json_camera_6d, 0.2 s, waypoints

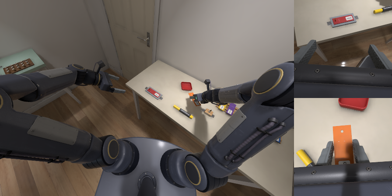R 348 -8 722, -12 2 99, 97 -18 12, 39. L -167 -82 601, 66 10 74, 46 73 -51, 110. Base. Camera 683, 0 -56 -83
{"right": {"position": [0.348, -0.008, 0.722], "rotation": [-0.185, -0.983, -0.006, 0.975, -0.185, 0.124], "gripper": 0.039}, "left": {"position": [-0.167, -0.082, 0.601], "rotation": [0.592, -0.677, -0.436, 0.456, 0.728, -0.511], "gripper": 0.110}, "base": [0.000, 0.000, 0.000]}

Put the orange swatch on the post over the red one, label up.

{"right": {"position": [0.285, -0.029, 0.735], "rotation": [-0.309, -0.951, -0.027, 0.928, -0.308, 0.209], "gripper": 0.035}, "left": {"position": [-0.166, -0.082, 0.601], "rotation": [0.592, -0.677, -0.437, 0.456, 0.729, -0.511], "gripper": 0.110}, "base": [0.000, 0.000, 0.000]}
